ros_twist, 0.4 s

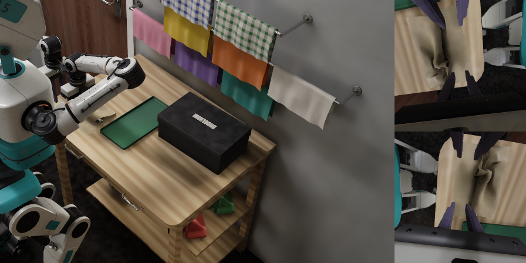R 308 -29 60, 0 0 -100, 100 0 0, 32. L 306 118 59, 0 0 -100, -100 0 0, 31. Base. Camera -542 -1353 1480, 55 46 -70, 69 -72 7

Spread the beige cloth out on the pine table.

right_twist: {linear: {x: -0.017, y: -0.035, z: -0.060}, angular: {x: 0.00, y: 0.00, z: 0.21}}
right_gripper: {position: 0.024}
left_twist: {linear: {x: -0.059, y: 0.015, z: -0.058}, angular: {x: 0.00, y: -0.01, z: 0.21}}
left_gripper: {position: 0.023}
cmd_vel: {linear: {x: 0.000, y: 0.000}, angular: {z: 0.000}}
